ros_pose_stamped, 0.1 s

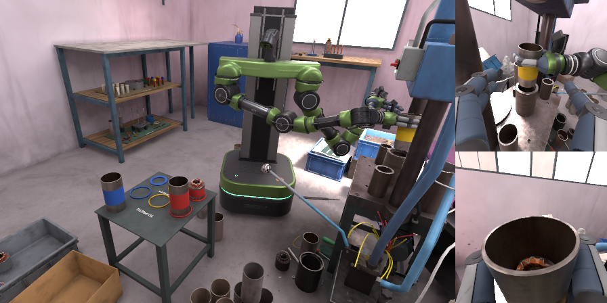R 443 628 769, 42 91 4, 90 -42 14, 31, tips 0 -26 143, 12 22 143, -12 22 143. L 266 570 764, 99 10 -7, 10 -99 1, 110, tips 0 64 145, 12 -63 147, -12 -63 147. Base. Camera 1541 -83 1119, -89 -7 -45, -10 99 4
right_pose: {position: {x: 0.4430, y: 0.6284, z: 0.7691}, orientation: {x: -0.554, y: -0.414, z: -0.634, w: 0.345}}
right_gripper: {position: 0.0311}
right_thumb: {thumb_x: 0.0000, thumb_y: -0.0262, thumb_z: 0.1434}
right_index: {index_x: 0.0115, index_y: 0.0216, index_z: 0.1428}
right_middle: {middle_x: -0.0115, middle_y: 0.0223, middle_z: 0.1434}
left_pose: {position: {x: 0.2660, y: 0.5703, z: 0.7636}, orientation: {x: -0.731, y: -0.039, z: -0.680, w: 0.032}}
left_gripper: {position: 0.1099}
left_thumb: {thumb_x: 0.0000, thumb_y: 0.0642, thumb_z: 0.1454}
left_index: {index_x: 0.0115, index_y: -0.0628, index_z: 0.1469}
left_middle: {middle_x: -0.0115, middle_y: -0.0628, middle_z: 0.1469}
base: {forward: 0.0000, left: 0.0000, turn_left: 0.000}

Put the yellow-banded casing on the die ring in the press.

right_pose: {position: {x: 0.4423, y: 0.6283, z: 0.7594}, orientation: {x: -0.560, y: -0.422, z: -0.627, w: 0.338}}
right_gripper: {position: 0.0162}
right_thumb: {thumb_x: 0.0000, thumb_y: 0.0041, thumb_z: 0.1304}
right_index: {index_x: 0.0115, index_y: 0.0046, index_z: 0.1384}
right_middle: {middle_x: -0.0115, middle_y: 0.0047, middle_z: 0.1388}
left_pose: {position: {x: 0.2656, y: 0.5698, z: 0.7643}, orientation: {x: -0.732, y: -0.039, z: -0.680, w: 0.032}}
left_gripper: {position: 0.1104}
left_thumb: {thumb_x: 0.0000, thumb_y: 0.0644, thumb_z: 0.1453}
left_index: {index_x: 0.0115, index_y: -0.0631, index_z: 0.1469}
left_middle: {middle_x: -0.0115, middle_y: -0.0632, middle_z: 0.1468}
base: {forward: 0.0000, left: 0.0001, turn_left: 0.000}
